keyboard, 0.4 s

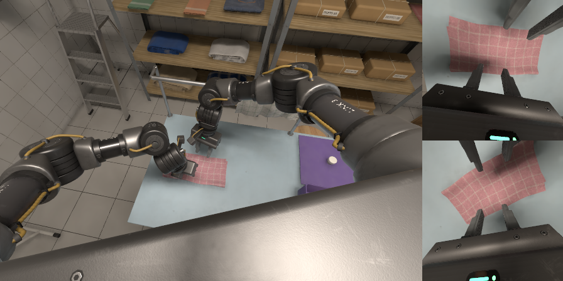R -33 719 359, -14 96 -23, -90 -2 44, 41. L -95 719 281, 13 97 21, 94 -5 -33, 41. Base. Head -12 60. Camera 796, 0 87 50, 100 0 0

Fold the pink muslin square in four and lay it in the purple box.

R> a18 f18 w4 i2 q12 l2 L> d17 f19 s10 k1 q7 j2
